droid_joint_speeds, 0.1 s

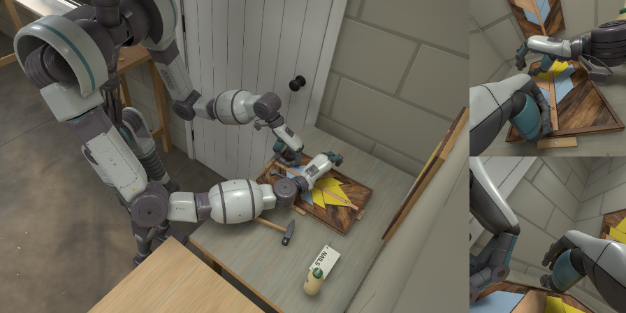R joints 41 9 -43 72 123 -22 -88, 767 204 937, 38 74 -55, 38 41 83, 20, tips 22 38 153, 34 78 155, 9 78 154. L joints 14 12 -5 117 15 -79 17, 603 184 880, 4 -19 -98, -100 -4 -3, 0, tips 24 -49 132, 28 -64 135, 9 -55 81. Torso joints 557. Base. Camera 787 -750 1897, -27 63 -73, 90 43 3

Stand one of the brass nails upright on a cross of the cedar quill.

[0.00, 0.00, 0.00, -0.01, 0.00, 0.00, 0.00, 0.83, 0.000, 0.000, 0.000, 0.000, 0.000, 0.000, 0.000, 0.000, 0.000, 0.01, 0.00, 0.00, 0.00, 0.00, -0.01, 0.00, 1.00, 0.000, 0.000, 0.000, 0.000, 0.000, 0.000, 0.000, 0.000, 0.000, 0.000, 0.000, 0.000, 0.00]
